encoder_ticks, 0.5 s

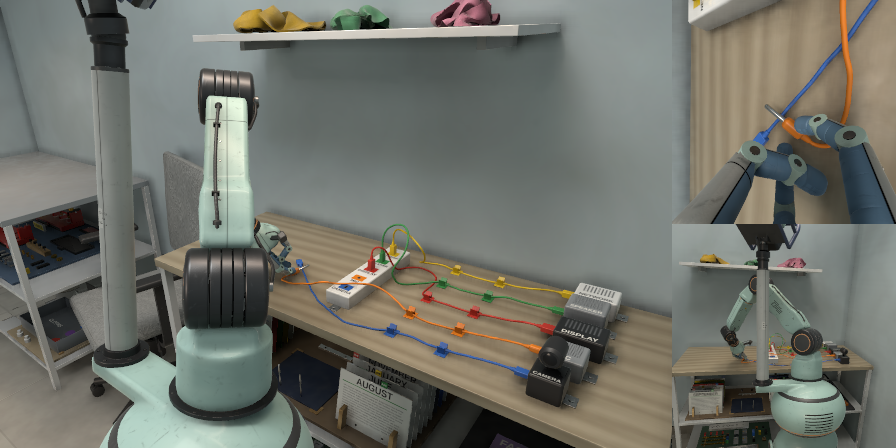R joints -50 38 106 108 -50 139, 418 298 38, 56 -33 -76, -66 39 -65, 31, tips 0 29 103, 18 10 147, -18 11 147. Torso joints 228. Base. Camera -431 -518 622, 73 57 -37, 60 -80 -3
1476,2482,3257,3274,1479,3633,31,0,29,103,18,10,147,-18,11,147,228,0,0,2048

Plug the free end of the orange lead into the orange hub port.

1490,2505,3253,3248,1492,3655,31,0,29,103,18,10,147,-18,11,147,228,0,0,2048
